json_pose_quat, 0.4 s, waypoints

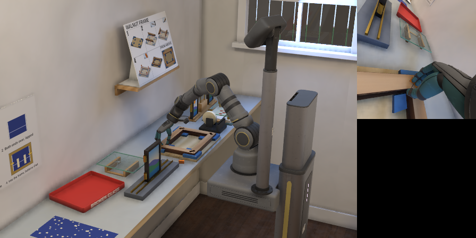R 521 -84 45, -2 -2 -100, 67 74 -3, 17, tips 13 23 105, 18 53 104, 4 53 104. Base. Camera -590 2002 1102, 41 -83 -37, -90 -44 0
{"arm": {"position": [0.521, -0.084, 0.045], "rotation": [0.005, -0.360, -0.933, 0.014], "gripper": 0.017, "thumb": [0.013, 0.023, 0.105], "index": [0.018, 0.053, 0.104], "middle": [0.004, 0.053, 0.104]}, "base": [0.000, 0.000, 0.000]}

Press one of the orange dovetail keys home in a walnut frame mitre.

{"arm": {"position": [0.515, -0.082, 0.060], "rotation": [0.005, -0.397, -0.918, 0.014], "gripper": 0.024, "thumb": [0.013, 0.023, 0.104], "index": [0.018, 0.060, 0.107], "middle": [0.004, 0.060, 0.107]}}
